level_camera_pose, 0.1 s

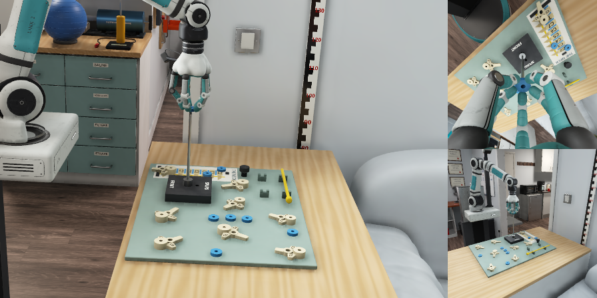R -62 520 1732, 0 100 0, 100 0 0, 25, tips 0 -20 147, 20 -6 148, 12 17 146, -12 16 148, -18 -6 147. Base. Camera 802, 2 35 94, 100 -6 0
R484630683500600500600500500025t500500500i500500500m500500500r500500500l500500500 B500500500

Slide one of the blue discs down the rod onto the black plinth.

R484632683500600500600500500010t500502499i497501499m499498500r503496498l501501499
